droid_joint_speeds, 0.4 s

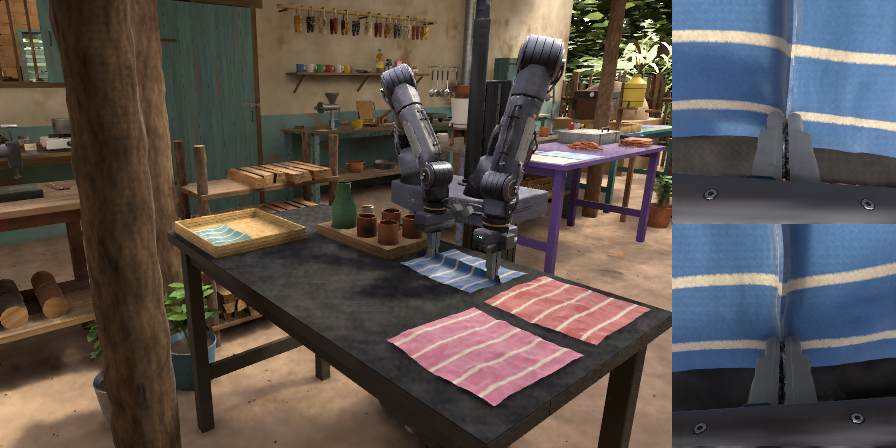R joints -42 72 9 88 -36 41 -9, 345 164 20, 0 0 -100, 100 -7 0, 2. L joints 24 37 -9 116 -35 21 -92, 359 370 21, 0 0 -100, -100 7 0, 2. Torso joints 539. Base. Camera 1370 1035 480, -59 -76 -27, -79 62 -1

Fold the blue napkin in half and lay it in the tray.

[0.00, -0.23, 0.08, 0.05, 0.07, 0.19, -0.05, 1.00, 0.02, -0.30, 0.13, 0.04, 0.10, 0.29, -0.10, 1.00, 0.000, 0.000, 0.000, 0.000]
